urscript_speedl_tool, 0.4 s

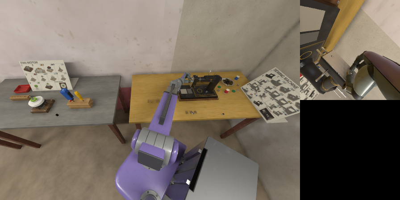R 390 666 739, 100 1 5, -5 17 98, 0, tips 19 34 104, 19 61 104, 7 33 70, -8 29 65, -17 31 56. Base. Head -55 53. Camera 1669, 0 80 60, 100 0 0

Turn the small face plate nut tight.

speedl(in_tool([0.002, -0.003, 0.000, 0.00, -0.01, 1.91]), a=5)
rq_move(255)
set_thumb([0.000, 0.000, 0.000])
set_index([0.000, 0.000, 0.000])
set_middle([0.000, 0.000, 0.000])
set_ring([0.000, 0.000, 0.000])
set_little([0.000, 0.000, 0.000])
set_base([0.000, 0.000, 0.000])
set_head([0.00, 0.00])
